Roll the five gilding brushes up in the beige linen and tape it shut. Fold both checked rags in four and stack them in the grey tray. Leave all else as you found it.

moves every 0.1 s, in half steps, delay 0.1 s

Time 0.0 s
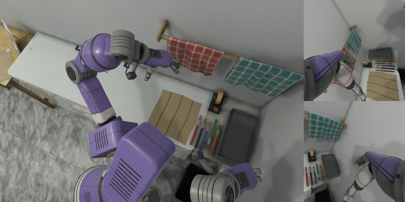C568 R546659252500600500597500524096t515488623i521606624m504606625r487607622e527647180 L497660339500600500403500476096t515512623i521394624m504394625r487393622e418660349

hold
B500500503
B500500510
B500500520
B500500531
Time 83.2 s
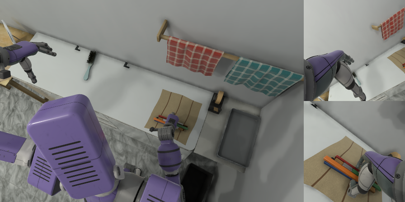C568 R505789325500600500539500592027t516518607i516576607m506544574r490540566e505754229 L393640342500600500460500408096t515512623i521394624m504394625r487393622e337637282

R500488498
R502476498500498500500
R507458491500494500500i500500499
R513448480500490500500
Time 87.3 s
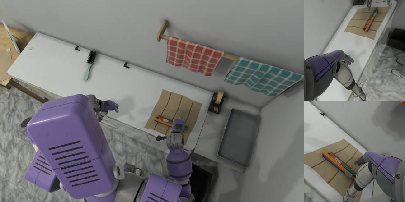C568 R512775313500600500527500596096t515488623i521602625m504606625r488607621e516751220 L422763331471594482427466440096t515512623i521394624m504394625r487393622e348719303

L595508496520480476500
L584498495519482479500
L574492495517484479500
L564488495513486482500e544536494
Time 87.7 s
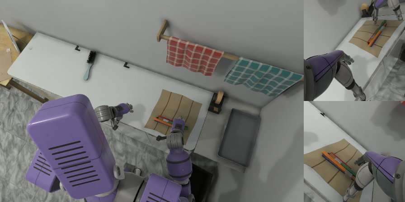C568 R512775313500600500527500596096t515488623i521602625m504606625r488607621e516751220 L443765331489599494432488428096t515512623i521394624m504394625r487393622e361734301

L550488495509490484500e534524498
L538488495506494489500e524518498
L520492497503496493500
L508498501
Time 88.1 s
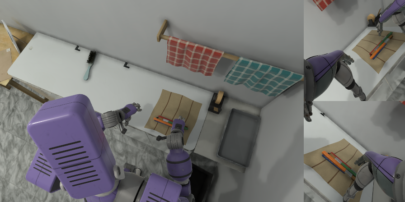C568 R512775313500600500527500596096t515488623i521602625m504606625r488607621e516751220 L453762330499600500437499423096t515512623i521394624m504394625r487393622e367738300

hold
L500500500
hold
Rt500502501i500501500m500498500r500497500 Lt500498501i500502501m500502500r500502500
R500500498t500507501i500495500m500492500r500492500 L504502497t500493501i500507501m500508500r500508500
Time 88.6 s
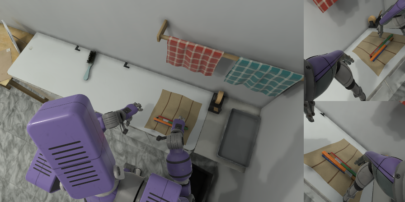C568 R512775313500600500527500596096t515488623i521602625m504606625r488606621e516751220 L454762330500600500437499422096t515512623i521395624m504394625r487394622e367738300

R501500496t500512501i500490500m500488500r500488500 L509504494t500489501i500511501m500512500r500512500
R503500491500498500500t500514501i500489500m500488500r500488500 L517508491t500488500i500513500m500512500r500512500
R504502487i500490500m500488500r500488500 L523510490502500500500t500488500i500511500m500512500r500512500
R504502487500498500500i500490500m500488500r500488500 L524510488t500488500i500511500m500512500r500512500
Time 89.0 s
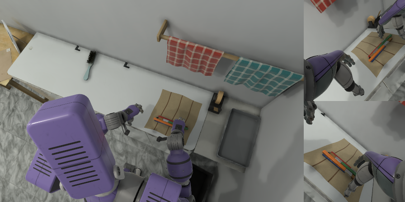C568 R512775312500600500526500596072t515504626i521589626m504591625r488591621e516750218 L457764328500600500437500422073t515497624i521410625m504409625r488408622e371740300

R502502487500498500500t500503498i500490500m500488500r500488500 L524510486t500486500i500512500m500512500r500512500
R502502487500498500500t500508499i500490499m500488500r500488500 L524510488t500487500i500512500m500512500r500512500
R504502487500496500500t500510500i500489500m500488500r500488500 L526510487t500489500i500512500m500512500r500512500
R504502489t500511500i500488500m500488500r500488500 L524510488t500491500i500512500m500512500r500512500
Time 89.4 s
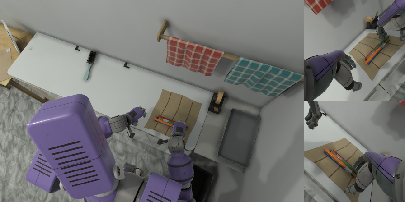C568 R513775309500600500525500597054t515509624i521578625m504578625r488577621e517750215 L462766326500600500437500422046t515483624i521423626m504422625r488422622e375742299

R502502489500498500500t500511500i500495500m500495500r500495500 L524510486t500491500i500505500m500505500r500505500
R502502487500498500500t500511500i500494500m500495500r500496500 L524510488t500498500i500505500m500505500r500505500
R504502487500498500500t500503500i500498500m500499500 L524510488t500497500i500502500
R504502487500496500500t500507499i500492499m500495499 L524512488i500503499m500502499
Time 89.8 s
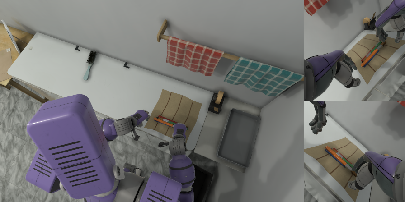C568 R514776307500600500523500597031t515522625i521569626m504569625r488569621e518749212 L467768323500600500437500422029t515476624i521432626m504431625r488431622e380745297

R502502489t500501500i500499500m500499500 L522512488t501490498i500506499m500503499
R502504487500496500500t500503500i500498500m500499500 L524512488t500499500i500501500m500501500
R502504487t501513497i500495498m500497499 L522512488t500495499i500503500m500502500
R504504489500496500500t500501500i500501500m499500500 L524512486t499503501i500497501m500499501
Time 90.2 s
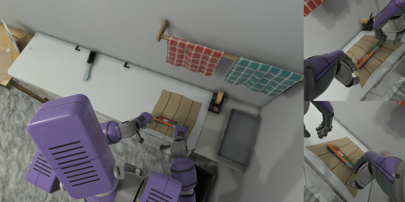C568 R514776304500600500520500598025t515525624i521565625m504566625r488568621e520747209 L473771320500600500437500422021t516471624i521436625m504434625r488433622e385747296

R504504489500496500500t499499500m500501500 L522514488
R502506489500496500500i500505501 L521516490i500497500
R501508492500494500500 L519520491500500498500
R501510494 L515524491t500501500
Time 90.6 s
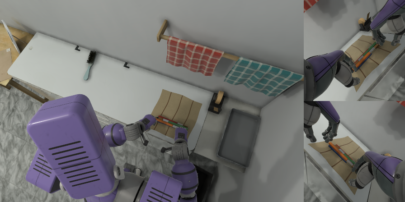C568 R515777302500600500516500599025t515527624i521567625m504567625r488568621e521745205 L478775317500600500437500422024t515473624i521434625m504433626r488433622e390749293

R501512494 L513526494e504502497
R501516494 L511526494
R501520496 L510526496
R500518498 L506522497
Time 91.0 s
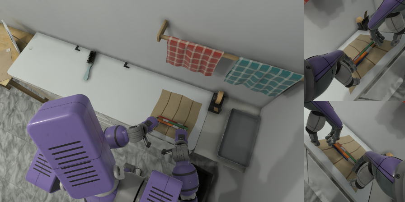C568 R515780300500600500516500599025t515527624i521567625m504567625r488568621e521745203 L480780316500600500437500422025t515473624i521433625m504433626r488433622e391750292

R500514498 L504516497
R500508500 L502510500
hold
R500500500
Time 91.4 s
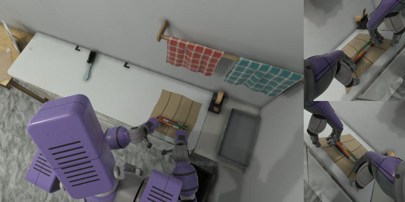C568 R515783300500600500516500599025t515527624i521567625m504567625r488568621e520745202 L481783316500600500437500422025t515473624i521433625m504433626r488433622e391750291

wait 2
R500504500 L500504500
R500510500 L500508500
R500512500 L498510500
R500512500 L498510500
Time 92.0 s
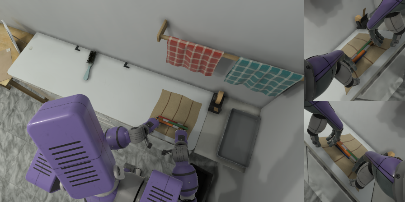C568 R515784300500600500516500599025t515527624i521567625m504567625r488568621e520745202 L481784316500600500437500422025t515473624i521433625m504433626r488433622e391750291

R500512500 L500512500
R500510500 L500510500
R500508500 L500506500
R500506500 L500506500
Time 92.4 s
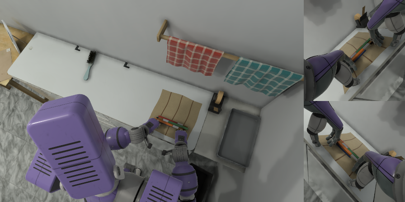C568 R515786300500600500516500599025t515527624i521567625m504567625r488568621e520745202 L481786316500600500437500422025t515473624i521433625m504433626r488433622e390750290

R500506500 L500508500
R500506500 L500508500
R500506500 L500506500
R500506500 L500504500
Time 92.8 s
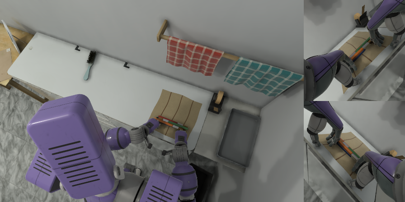C568 R515788300500600500516500599025t515527624i521567625m504567625r488568621e519745202 L481788316501600500437501422025t515473624i521433625m504433626r488433622e390750290

R500500500t500501500r500496500 L500500500
Rt501506499i500497500m500499500r500495500
Rt501510498i500495499m500498499
Ri500495499m500497499r500497500 Lm500499500
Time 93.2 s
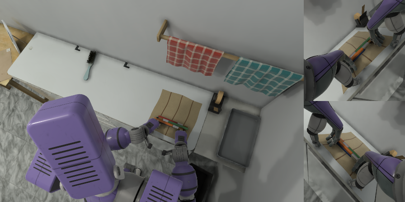C568 R515788300500600500516500599023t515528624i521566625m504567625r488564622e519745202 L481788316500600500437500422025t515473624i521433625m504433625r488433622e390750290

Rt500506499i500496499r500498500
Rm500498500r500498500
Rt499490502i500505501m500503501r500506500
Rr500506500
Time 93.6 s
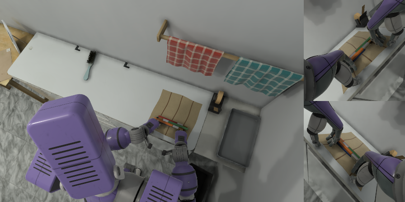C568 R515788300500600500516500599010t516537622i521561624m504564624r488561621e519745202 L481788316501600500437501422025t515473624i521433625m504433625r488433622e390750290

R500502500 L500502500
R500504500t500497501 L500504500
R500506500i500502501 L500506500
R500508500 L500508500m500501500
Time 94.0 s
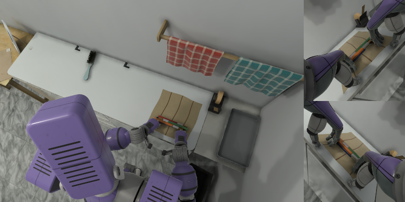C568 R515788300500600500516500599024t515528624i521566625m504567625r488567622e519745202 L481788316501600500437501422025t515473624i521433625m504433625r488433622e390750290

hold
R500506498t501499500i501502500 L500506500
hold
Ri501503500
Lm500499500
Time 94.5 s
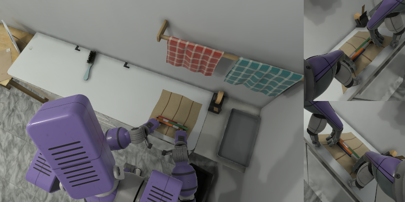C568 R515788300500600500516500599024t515528624i521567625m504567625r488567622e519745202 L481788316501600500437500422025t515473624i521433625m504434625r488433622e390750290

Rt501498501i500502501 Lt501500500
hold
Rt501501501i500499501m500498501r500497500 Lt501497500i500502500m500502500r500503500
Rt500504500i500495500m500496500r500495500 Lt501496500i500504500m500505500r500505500
Rt500505500i500494500m500495500 Lt500495500r500505500
R500506500t500506500i500493500m500494500r500495500 L500504500i500504500m500505500r500505500
Rt501506500i500494500m500495500r500495500 Lt501494500i500504500m500505500r500505500
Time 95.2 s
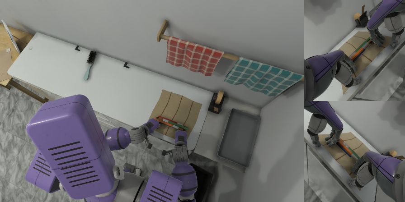C568 R515788300500600500516500599019t514529625i521563626m504563625r488563622e519745202 L481788316501600500437500422021t514472624i521436625m504437625r488437622e390750290

Rt501507500i500494500m500495500r500495500 Li500504500m500505500r500505500
Rt501508499i500493500m500495500r500495500 Lt501494500i500505500m500505500r500505500
R500504500t501509499i500493500m500495500r500495500 Lt501492499i500505500m500505500r500505500
Rt500509499i500493499m500495500r500495500 Lt501492499i500505500m500505500r500505500
